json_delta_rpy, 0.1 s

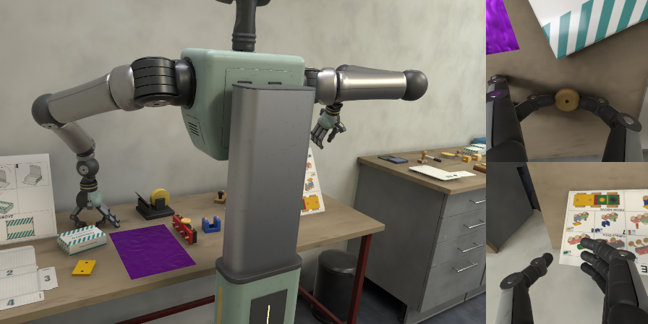R 322 -588 331, 36 -19 -91, 0 98 -20, 44, tips 0 -32 145, 23 30 146, 0 30 146, -23 29 146. L 526 332 4, 0 -1 -100, 22 98 -1, 31, tips 0 26 128, 23 -94 136, 0 -23 130, -23 -94 136. Base. Camera -857 526 669, 82 -50 -28, -50 -86 7

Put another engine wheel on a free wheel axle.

{"left": {"position": {"x": -0.3, "y": -1.1, "z": 11.0}, "rotation": {"roll": 0.0, "pitch": 0.0, "yaw": -0.7}, "grip": 0.13}}
